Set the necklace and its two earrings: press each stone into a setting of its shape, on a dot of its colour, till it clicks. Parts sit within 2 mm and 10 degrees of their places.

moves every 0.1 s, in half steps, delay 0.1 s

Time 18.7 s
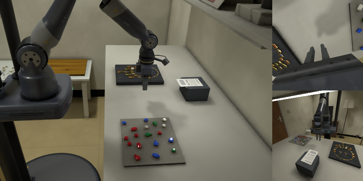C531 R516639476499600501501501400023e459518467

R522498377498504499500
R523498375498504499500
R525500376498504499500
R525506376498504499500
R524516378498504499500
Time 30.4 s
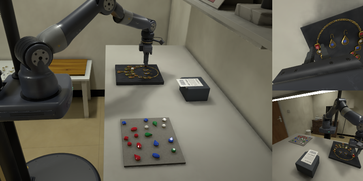C531 R520646563499600500510500400023e464550511

R502472453500496500500
R504478426500494500500
R509486400500494500500
R510490381500492500500
R512494371500490500500
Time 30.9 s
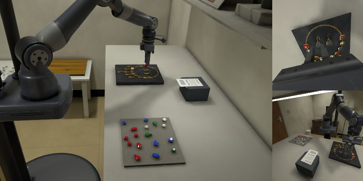C531 R521640548500600500514500401023e463539502

R511496368500490500500
R510498370498492499500
R511498375498492499500
R511498373500490500500
R511498373499490502500
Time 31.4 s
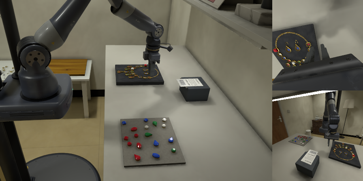C531 R525640513500600500522500403023e464528484

R510500370497492501500
R510500372498492499500
R510498370498490499500
R511498373498490499500
R512498371500492500500
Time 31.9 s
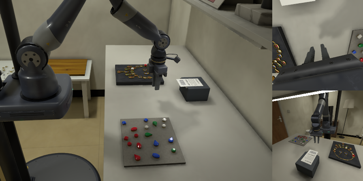C531 R528640478500600500531500405023e466525467

R511500373500492500500
R511506375498492499500
R510514376498492499500
R509526389498492499500
R507534410498492499500
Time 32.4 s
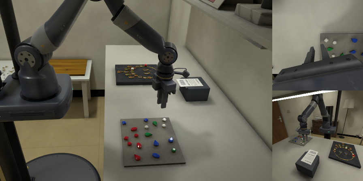C531 R532641443500600500539501408023e469526449

R505530440
R502524464
R500512485
hold
hold
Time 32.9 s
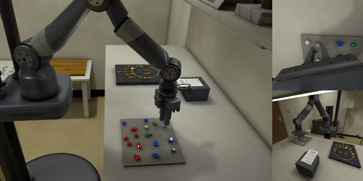C531 R533649428500600500542500409023e472532441

hold
R497500501500498500500
R497502501
R499512502
R499522502502498501500
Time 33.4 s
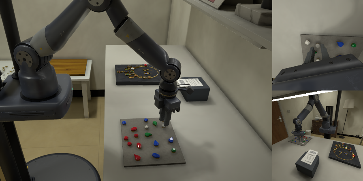C531 R533649428500600500543500410023e473532441

R498520499
R498510499
R498504499
hold
hold
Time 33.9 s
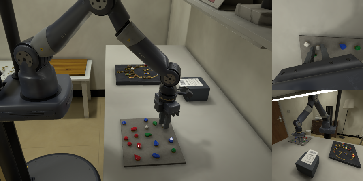C531 R533653428499600501544501410023e474535440

R498498499500500500476
hold
hold
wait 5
R497500501
R497500503
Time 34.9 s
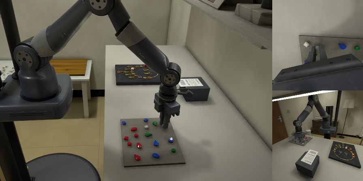C531 R533653428499600501544501410014e474535440

hold
hold
hold
R498482499
R499464502
R499454508
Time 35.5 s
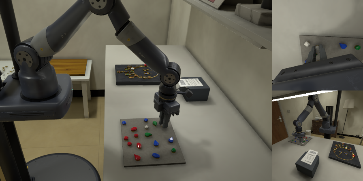C531 R533652428499600501544501410014e474534441

R496454520
R491460544500502500500
R488470571
R485478600500502500500
R482488618
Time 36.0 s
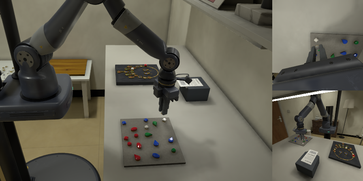C531 R532641438499600500543501410014e469527447

R479494623502502501500
R480496626
R481498624502502501500
R480500626502504501500
R480500628
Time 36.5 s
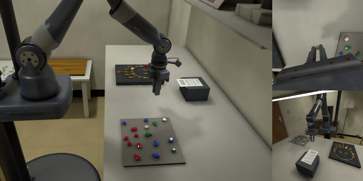C531 R527640471499600500541501409014e465523463

R481498624501502498500
R480498622
R480498626502502501500
R481500624502504501500
R480498626
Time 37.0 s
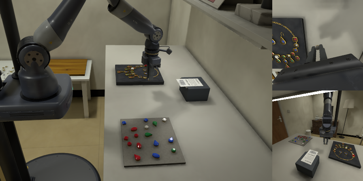C531 R522640506499600500539500408014e463525481

R480498622
R480498622502502501500
R481502624
R480504622503502499500
R482510607503502499500
